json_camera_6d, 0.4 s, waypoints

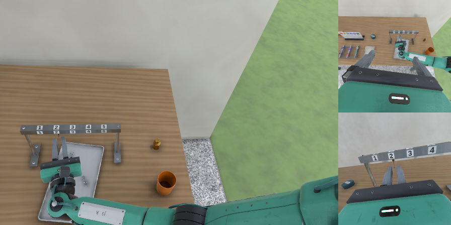R -352 95 868, -28 -82 50, 94 -13 30, 14. L -288 175 376, -22 -22 95, 96 15 25, 110. Camera 902, 16 -62 -77
{"right": {"position": [-0.352, 0.095, 0.868], "rotation": [0.183, -0.554, -0.812, 0.943, -0.134, 0.304], "gripper": 0.014}, "left": {"position": [-0.288, 0.175, 0.376], "rotation": [0.201, -0.964, -0.172, 0.955, 0.153, 0.254], "gripper": 0.110}}

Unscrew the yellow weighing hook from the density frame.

{"right": {"position": [-0.336, 0.087, 0.874], "rotation": [0.236, -0.565, -0.791, 0.574, -0.575, 0.583], "gripper": 0.014}, "left": {"position": [-0.286, 0.174, 0.376], "rotation": [0.202, -0.964, -0.171, 0.954, 0.155, 0.256], "gripper": 0.110}}
